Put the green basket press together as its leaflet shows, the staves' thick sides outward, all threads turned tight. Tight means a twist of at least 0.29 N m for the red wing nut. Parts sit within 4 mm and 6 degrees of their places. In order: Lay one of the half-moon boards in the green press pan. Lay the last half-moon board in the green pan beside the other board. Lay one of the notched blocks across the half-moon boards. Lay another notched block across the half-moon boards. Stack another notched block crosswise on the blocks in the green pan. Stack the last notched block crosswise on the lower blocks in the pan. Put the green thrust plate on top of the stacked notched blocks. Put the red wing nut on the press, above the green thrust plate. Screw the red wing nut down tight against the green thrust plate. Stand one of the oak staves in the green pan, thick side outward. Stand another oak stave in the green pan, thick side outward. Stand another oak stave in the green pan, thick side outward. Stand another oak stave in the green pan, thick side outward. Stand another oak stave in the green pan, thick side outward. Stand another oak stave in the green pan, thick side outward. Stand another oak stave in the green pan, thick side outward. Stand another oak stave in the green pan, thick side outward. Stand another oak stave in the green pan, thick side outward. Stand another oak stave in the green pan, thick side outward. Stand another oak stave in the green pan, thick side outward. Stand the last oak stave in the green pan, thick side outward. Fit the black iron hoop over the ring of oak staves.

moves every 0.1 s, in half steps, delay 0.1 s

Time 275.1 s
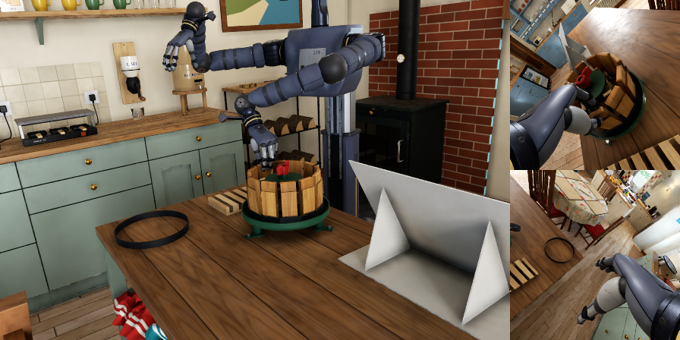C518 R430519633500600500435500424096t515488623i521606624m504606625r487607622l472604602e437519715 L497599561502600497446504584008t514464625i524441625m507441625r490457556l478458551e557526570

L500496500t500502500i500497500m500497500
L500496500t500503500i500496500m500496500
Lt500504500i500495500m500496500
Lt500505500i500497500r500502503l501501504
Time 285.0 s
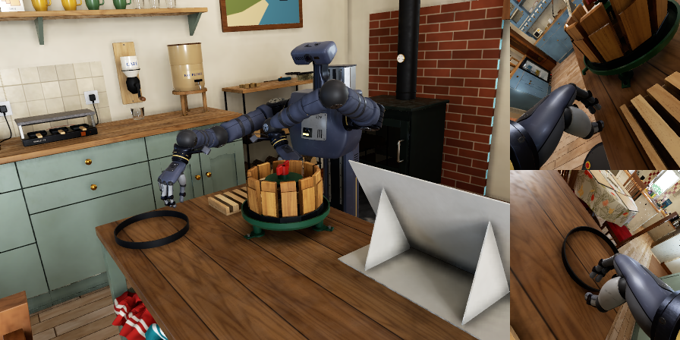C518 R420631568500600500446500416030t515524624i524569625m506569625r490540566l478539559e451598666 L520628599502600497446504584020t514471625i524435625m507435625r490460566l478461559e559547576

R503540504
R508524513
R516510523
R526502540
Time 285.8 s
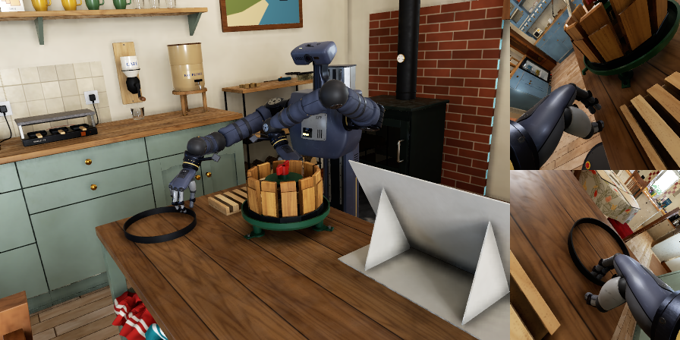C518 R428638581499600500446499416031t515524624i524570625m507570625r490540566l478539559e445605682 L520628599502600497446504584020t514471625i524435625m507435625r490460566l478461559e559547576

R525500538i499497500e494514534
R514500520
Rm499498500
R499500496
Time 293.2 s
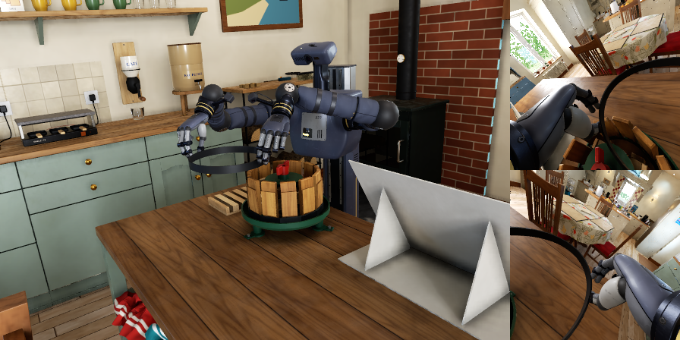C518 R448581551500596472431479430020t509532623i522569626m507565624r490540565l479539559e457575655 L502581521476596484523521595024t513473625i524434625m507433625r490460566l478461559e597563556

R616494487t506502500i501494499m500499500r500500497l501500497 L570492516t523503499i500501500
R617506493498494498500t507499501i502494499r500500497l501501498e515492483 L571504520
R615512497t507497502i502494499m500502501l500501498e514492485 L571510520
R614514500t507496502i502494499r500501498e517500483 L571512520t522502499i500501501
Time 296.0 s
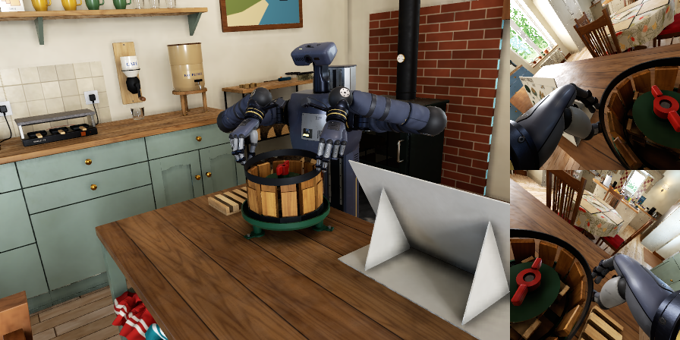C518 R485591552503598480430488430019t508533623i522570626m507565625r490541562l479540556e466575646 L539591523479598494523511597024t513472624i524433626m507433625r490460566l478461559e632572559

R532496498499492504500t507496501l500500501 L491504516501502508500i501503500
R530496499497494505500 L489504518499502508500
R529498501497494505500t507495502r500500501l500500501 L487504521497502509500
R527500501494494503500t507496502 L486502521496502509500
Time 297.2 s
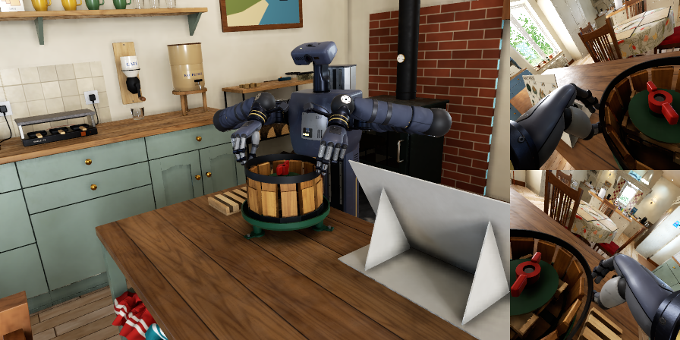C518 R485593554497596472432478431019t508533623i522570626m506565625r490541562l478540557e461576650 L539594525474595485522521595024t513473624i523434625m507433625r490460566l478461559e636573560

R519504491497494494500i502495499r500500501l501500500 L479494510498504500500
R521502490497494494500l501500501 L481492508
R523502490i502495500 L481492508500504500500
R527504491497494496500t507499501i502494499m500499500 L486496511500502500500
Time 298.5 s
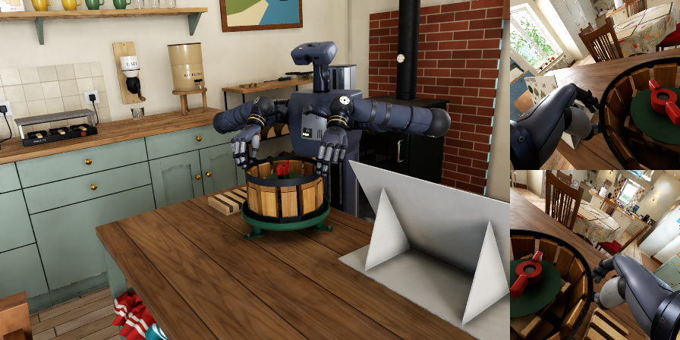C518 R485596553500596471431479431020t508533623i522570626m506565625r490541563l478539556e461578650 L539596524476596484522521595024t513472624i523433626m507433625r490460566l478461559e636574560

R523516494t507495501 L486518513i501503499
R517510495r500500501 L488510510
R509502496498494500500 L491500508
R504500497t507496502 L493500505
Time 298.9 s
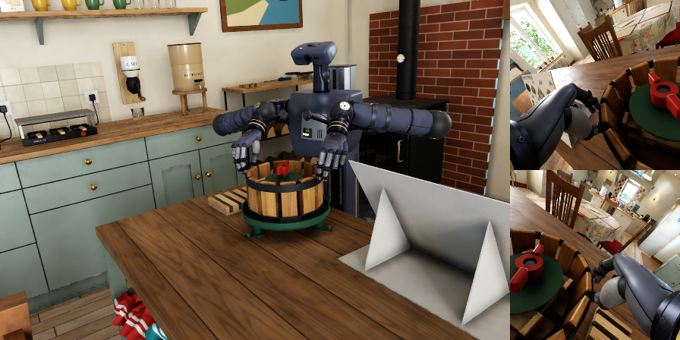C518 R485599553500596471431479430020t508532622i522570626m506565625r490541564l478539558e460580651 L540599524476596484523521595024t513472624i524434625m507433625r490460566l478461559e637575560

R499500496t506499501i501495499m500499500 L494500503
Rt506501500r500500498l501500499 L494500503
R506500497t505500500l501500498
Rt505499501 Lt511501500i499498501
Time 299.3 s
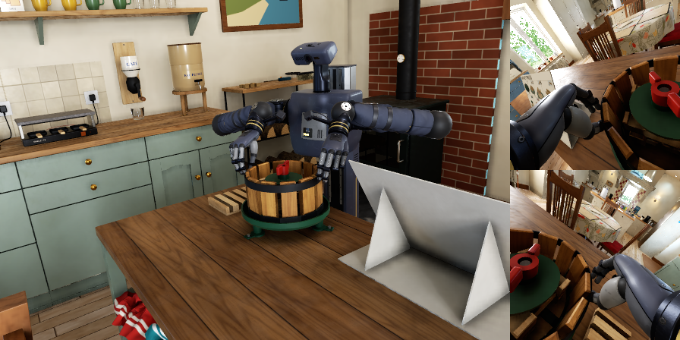C518 R483600553500596471432479430020t510532623i523568625m506565625r490541563l479539557e459580652 L540599524476596484523521595021t518471624i524436625m507433625r490460566l478461559e637575560

hold
L495498505t510502500
R512500498t505499501i501497500m500501501l500500501 Lt509502500
Rt505498501 L497498505t508502500
R500500500r500500501 L501498504t508502500
R490500502l500500501 L502498502t507502500
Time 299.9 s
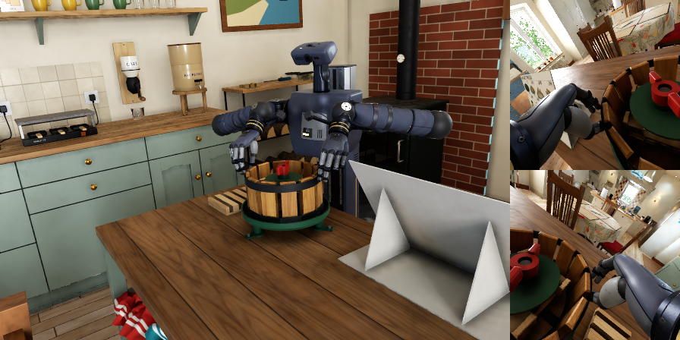C518 R484600553500596471432478430021t511531624i523569626m506565625r490541562l479539557e459580652 L540599524475596485523521595023t518472624i523434626m507433625r490460566l478461559e638575560

R487500504r500500501 L506498499t506502500
R487500504t502498500r500500501l500500501 L508498497t503501500
R489500506t501497500i500501500m500501500r500500502l500500502 L509498494t500501500
R489498506t500498500i500501500 L511500494
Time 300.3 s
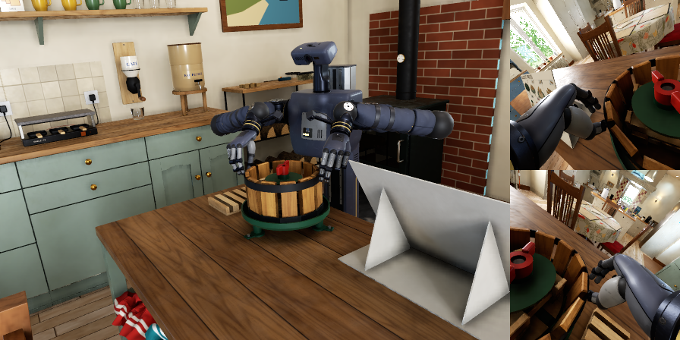C518 R481600554501596471433479429022t515529624i524566625m506566625r490541564l479539558e457580654 L542599523475596485523521595025t523474624i523434626m507433625r490460566l478461559e639576561

R487498506r500500502 L513500494t493499500
R487496508 L513494494t493499500
R489482508 L513472494t494499500
R491464506 L513446494
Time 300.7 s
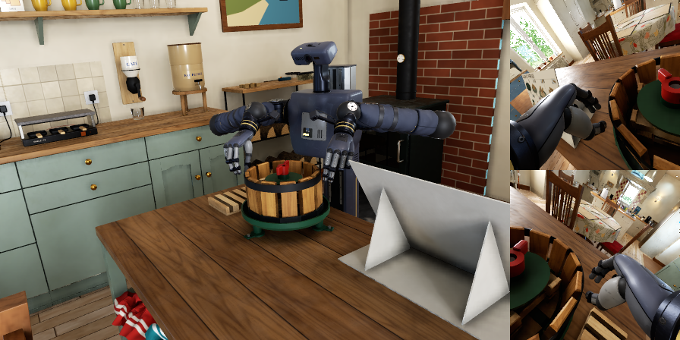C518 R478599555500596471433479429024t515527624i524566626m506566626r490540566l478539559e456580656 L544598522475596485523521595024t517473624i523434626m507433625r490460566l478461559e641575562

R489446506 L517422491
R487434508 L517412491e496470501
R487430508 L513422494
R487432508e504470499 L509444496
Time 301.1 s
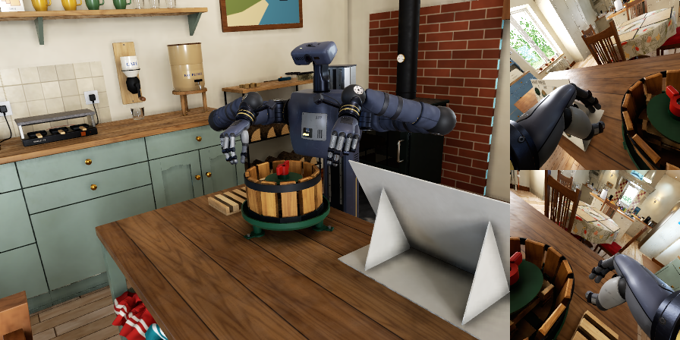C518 R476587557500596471433478429024t515527624i524566626m506566626r490540566l478539559e456572656 L548582520475596485523521595024t515473624i523434626m507433625r490460566l478461559e640570562

R491448506 L506472497
R494466503
R496484501
R498494500
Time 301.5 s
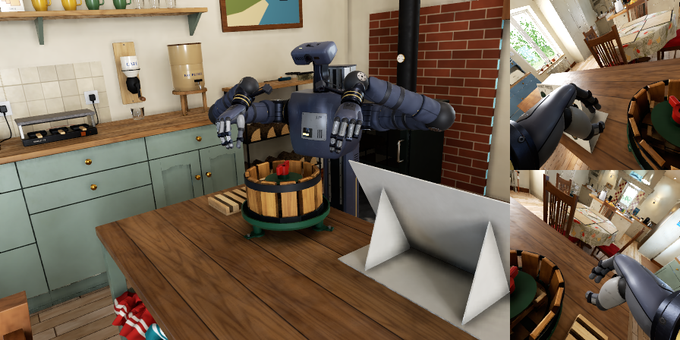C518 R474577558501596471433479429024t515527624i524566626m506566626r490540566l478539559e456569656 L549577519475596485523521595024t515473624i523434626m507433625r490460566l478461559e640569562

hold
hold
R509522496 L491516504
R521544492 L481532508
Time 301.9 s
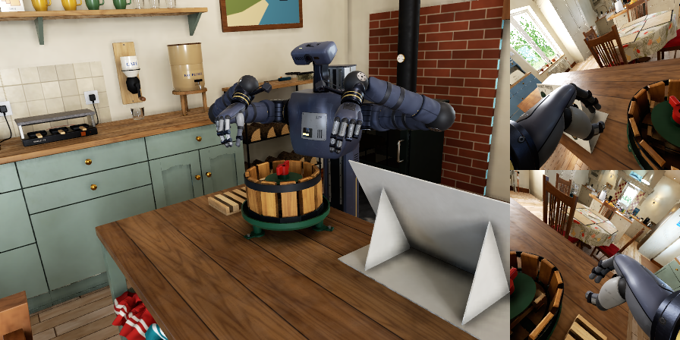C518 R475578557500596470433478429024t515527624i524566626m506566626r490540566l478539559e456569656 L548578520475596485523521595024t515473624i523434626m507433625r490460566l478461559e640569562

R525560489 L474544511
R525562489 L473548509
R519560492 L475550511
R510554498 L479548510
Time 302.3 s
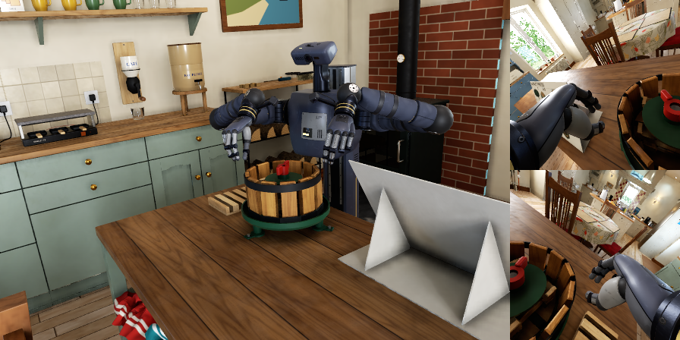C518 R480591555500596471433478429024t515527624i524566626m506566626r490540566l478539559e457576654 L542588521475596485523521595024t515473624i523434626m507433625r490460566l478461559e637572561

R502548500502500498500 L487544506
R500538500 L496542503
R500522500500500500500 L502536500
R502508500 L500530500
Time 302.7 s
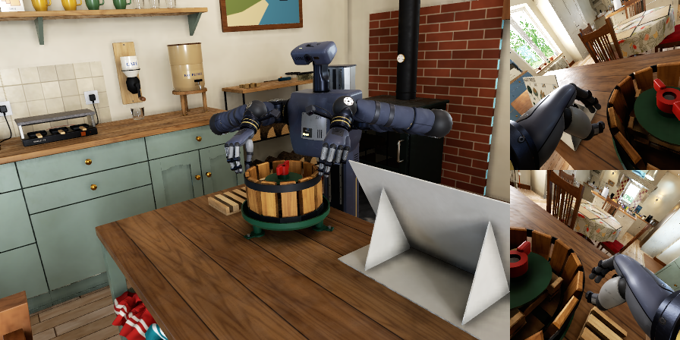C518 R480600555501596471433479429024t515527624i524566626m506566626r490540566l478539559e456580655 L541597522475596485523521595024t515473624i523434626m507433625r490460566l478461559e638575560

R508500497 L493518505
R515500493 L485504509
R519500491 L480498512e481492493
R520500488 L480498512e481492493
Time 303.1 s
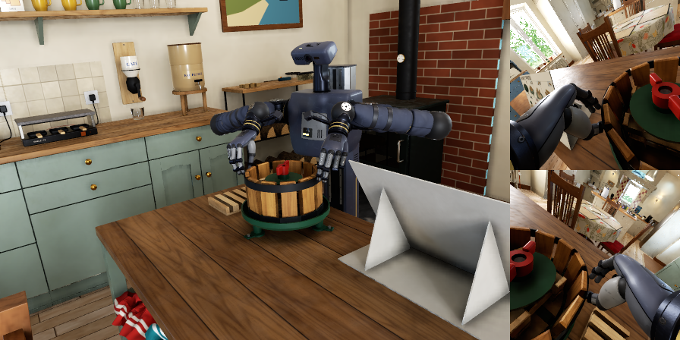C518 R483600554501596471433479429024t514528624i524567626m506566626r490540566l478539559e458580653 L538599523475596485523521595024t513473624i523434626m507433625r490460566l478461559e636575560

R521498490 L480500512t502500500e481496493
R523498490t504499501e514506485 L478500512t505500500e481498493
R523500490t506499501 L480500512i502500499e489496496
Rt508498501i502498500 Lt508502501i502501499
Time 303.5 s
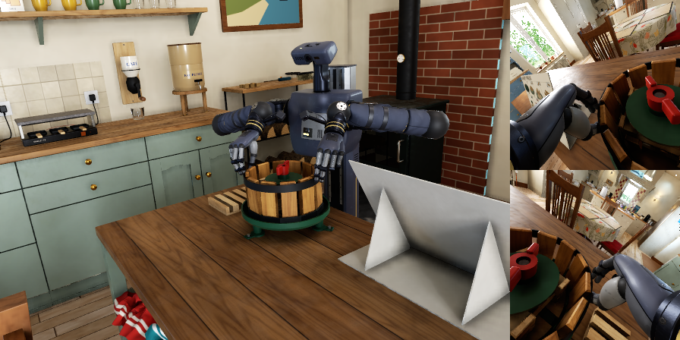C518 R483600553500596472431479430023t509529624i522568626m506566626r490540566l478539559e460580651 L537599524476596484522522595022t509471623i522432626m507433625r490460566l478461559e634574559

Rt510497501i502497499 Lt510503501
Rt511496501 Lt511504502
Rt512496501i502496499 Lt512504502i502503500
R521498494t513496502 Lt513504502
R523496494t514496502i502496500 L484496513t514505501i503504499
R523492492t514496501i503495499 L484494513t515505501i503504499
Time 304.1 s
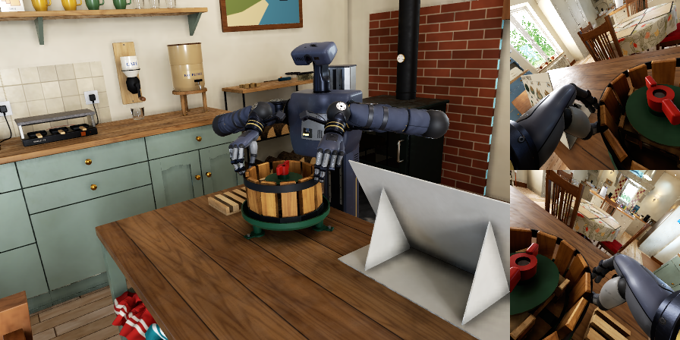C518 R483600553500596472431479430023t510529624i523568625m506566626r490540566l478539559e460580651 L537599524476596484522521595023t510471624i522432626m507433625r490460566l478461559e634574559

R525492493t515496501 L486494513t515505501
R530492495t516496500 L489494516t516505501i503504499
R534494496t516496500 L489494518t516505501i502505500
R534496496t517497500i502496499 L489496516t517505501
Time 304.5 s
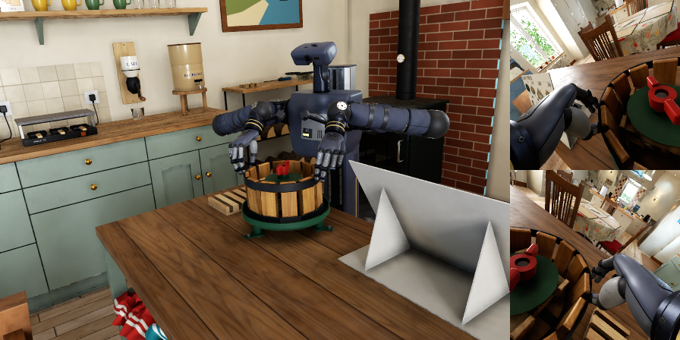C518 R483599553499596472431479430024t511527624i524567625m506566626r490540566l478539559e460580651 L538599524476596484521521595024t512472624i524433625m507433625r490460566l478461559e635574559

R531496494 Li502505499
Rt518497501i501496500 Lt518505500
Lt518504500
Rt518497501 L481496518t519504500
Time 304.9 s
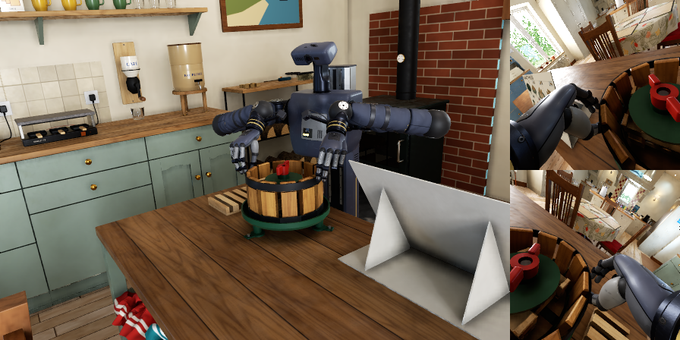C518 R484599554499596472431479430024t512527624i524566626m506566626r490540566l478539559e460580651 L539599524477596484521521595024t513473624i524434625m507433625r490460566l478461559e635574560

R529496493t519498500
R529498493t520498500 L480498516t519503500
R529500493 L480500516t520503500
R523500494t521498500 L484500513i501503499
R515500495i500496499 L488498510
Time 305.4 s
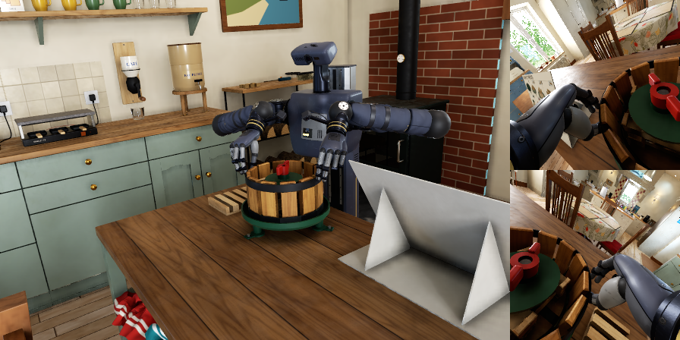C518 R484600554499596472432479430024t513527624i524566626m506566626r490540566l478539559e459580651 L539599524477596484522521595024t513473624i525434625m507433625r490460566l478461559e636575560

R511502496 L491498506t520503500
R508502497t520498499 L492498503t520503500i500503499
R508502497i500497499 L493498505
Lt518502499i499502500
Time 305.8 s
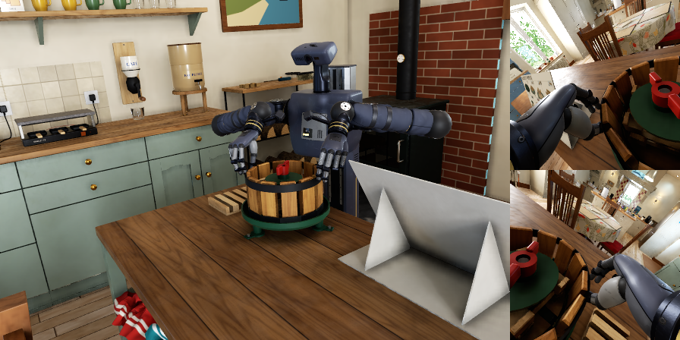C518 R483600554500596472433479429022t517528624i524563625m506566626r490540566l478539559e459580652 L540599523476596484523521595023t517473624i525436624m507433625r490460566l478461559e637575560

Ri500500499
Ri499503500 Li499500500
Lt516503500i499499500
Rt516497500 Lt515503500i499497501
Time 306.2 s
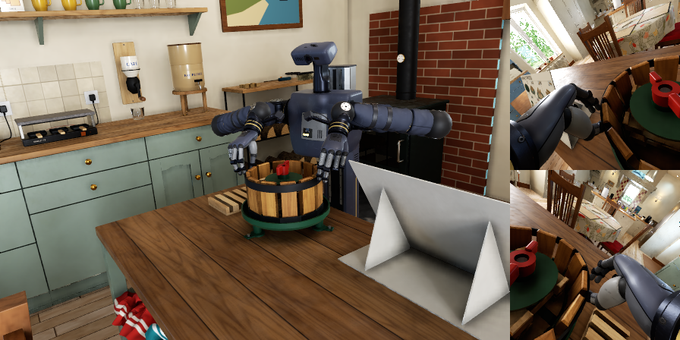C518 R483600554500596472433479429023t517528624i524565625m506566626r490540566l478539559e459580652 L540600523476596484523521595023t517473624i524436625m507433625r490460566l478461559e637575560

Rt515496500i500501501
R514498498 L493498507t514503500
R508500501t514496500 L499498506
R500502502 L503498504t513503501
R497502505t512496501 L504498501t512503501
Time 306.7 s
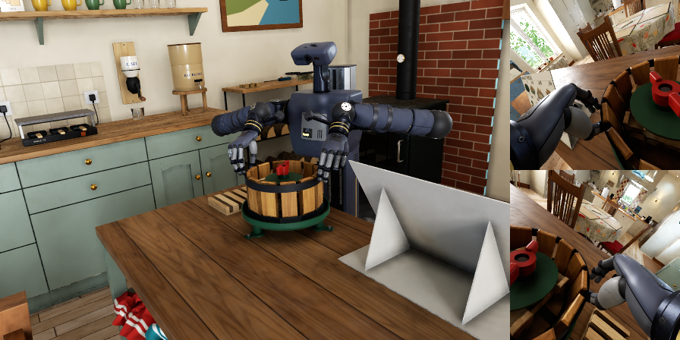C518 R482600554500596472433479429024t519528624i524566626m506566626r490540566l478539559e458581653 L541600523476596484523521595024t519473624i523434626m507433625r490460566l478461559e638575561

R497500505t509496501 L504498499t509502501
R495500505 L506498497t507502500
R493500505t505496500 L509498496t505502500
R491500506t500497500 L511498494
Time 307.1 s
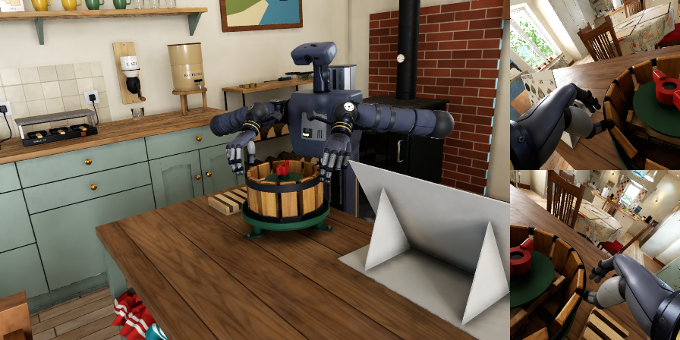C518 R480600555501596471433479429025t526526625i524566626m506566626r490540566l478539559e457581655 L542600523475596485523521595026t524475625i523434626m507433625r490460566l478461559e640575561

R489496508t496498500 L513494494t498500500
R487474508t492501500 L513472494t492498500
R485446509t491503500 L513446494t490498499
R483420509t492504500 L515422491t492498499
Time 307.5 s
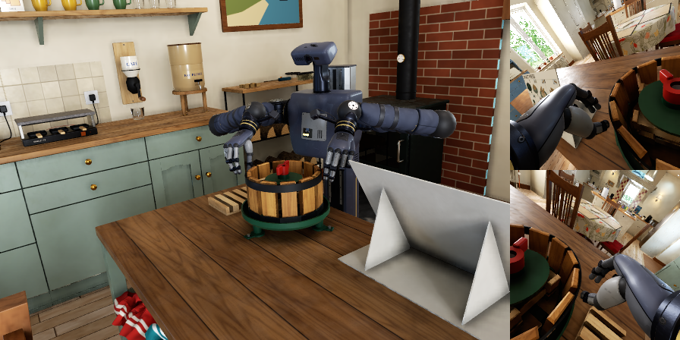C518 R478597557501596471433479429027t521524625i524566626m506566626r490540566l478539559e455578656 L545596521475596485523521595026t521474625i523434626m507433625r490460566l478461559e641574562

R483410509 L517412491
R485422509 L515422493
R489446508 L511444496e496478501
R494472503 L506472497
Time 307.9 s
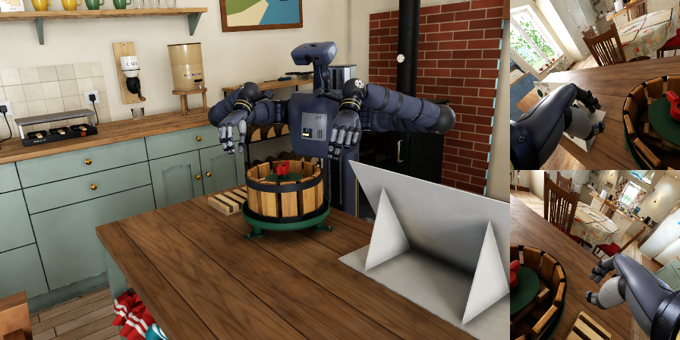C518 R475580558501596471433479429024t515527625i524566626m506566626r490540566l478539559e456569657 L548579520475596485523521595024t515473624i523434626m507433625r490460566l478461559e640570562

R498490500
hold
R500500500 L500500500
hold
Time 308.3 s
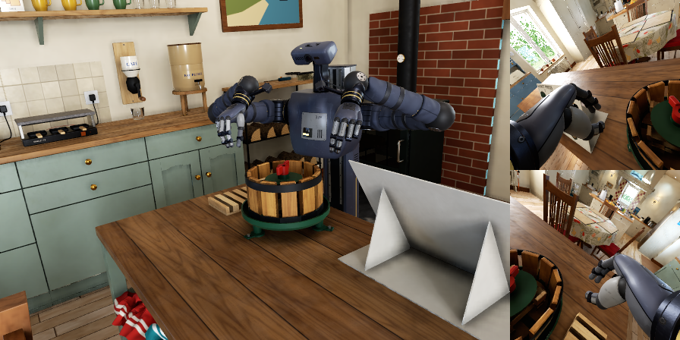C518 R474578559501596471433479429024t515527625i524566626m506566626r490540566l478539559e456568657 L548577519475596485523521595024t515473624i523434626m507433625r490460566l478461559e640569562

hold
hold
hold
hold
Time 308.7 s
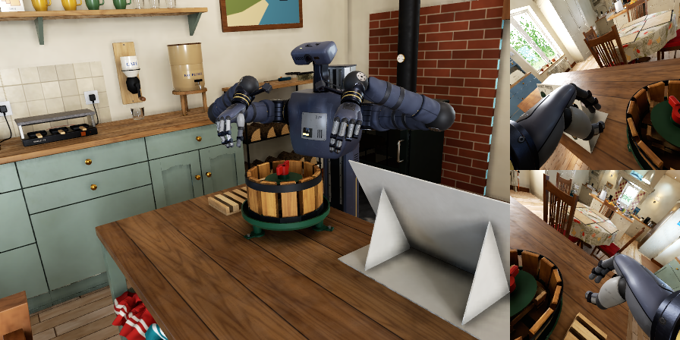C518 R474578559501596471433479429024t515527625i524566626m506566626r490540566l478539559e456568657 L548577519475596485523521595024t515473624i523434626m507433625r490460566l478461559e640569562

hold
hold
hold
hold
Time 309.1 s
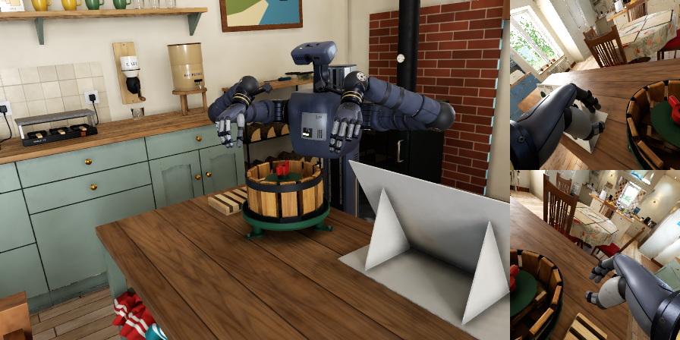C518 R474578559501596471433479429024t515527625i524566626m506566626r490540566l478539559e456568657 L548577519475596485523521595024t515473624i523434626m507433625r490460566l478461559e640569562

done
